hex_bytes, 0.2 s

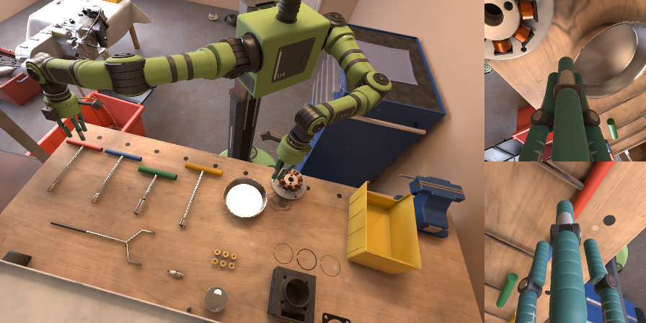R -519 663 527, -4 99 -17, -73 9 68, 43. L 171 658 387, -21 95 -21, -9 -23 -97, 10. Camera 760, 7 83 55, 100 -8 0

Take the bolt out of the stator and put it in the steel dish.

7D66D37DF868831785B3873488A86775175398CFFF
